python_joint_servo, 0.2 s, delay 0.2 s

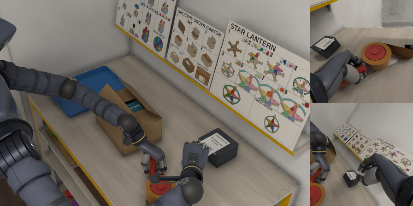R joints 20 60 -7 93 122 -54 -59, 562 -325 1062, 39 51 -77, 47 60 64, 11, tips 15 34 125, 21 60 126, 3 60 126, -13 60 122, -28 62 110. L joints 58 5 -80 78 48 -49 45, 509 -178 854, -20 -28 -94, -82 58 0, 15, tips 16 -31 124, 17 -62 125, 4 -61 125, -13 -59 122, -27 -58 109. Torso joints 719. Base. Camera 29 -1054 1993, 38 68 -62, 88 -48 0
right.servo_j([0.355, 1.044, -0.114, 1.618, 2.124, -0.942, -1.023])
right.gripper.move(0.011)
right.move_thumb(0.015, 0.034, 0.125)
right.move_index(0.021, 0.060, 0.126)
right.move_middle(0.003, 0.060, 0.126)
right.move_ring(-0.013, 0.060, 0.122)
right.move_little(-0.028, 0.062, 0.110)
left.servo_j([1.005, 0.092, -1.393, 1.368, 0.836, -0.850, 0.790])
left.gripper.move(0.015)
left.move_thumb(0.016, -0.031, 0.124)
left.move_index(0.017, -0.062, 0.125)
left.move_middle(0.004, -0.061, 0.125)
left.move_ring(-0.013, -0.059, 0.122)
left.move_little(-0.027, -0.058, 0.109)
torso.move(0.719)
base.move(0.000, 0.000, 0.000)

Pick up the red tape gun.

right.servo_j([0.352, 1.045, -0.112, 1.620, 2.125, -0.942, -1.024])
right.move_thumb(0.016, 0.033, 0.125)
left.servo_j([1.092, 0.052, -1.420, 1.357, 0.866, -0.923, 0.695])
left.gripper.move(0.000)
left.move_thumb(0.019, -0.070, 0.104)
left.move_index(0.020, -0.039, 0.115)
left.move_middle(0.005, -0.051, 0.121)
left.move_ring(-0.012, -0.054, 0.120)
left.move_little(-0.028, -0.058, 0.108)
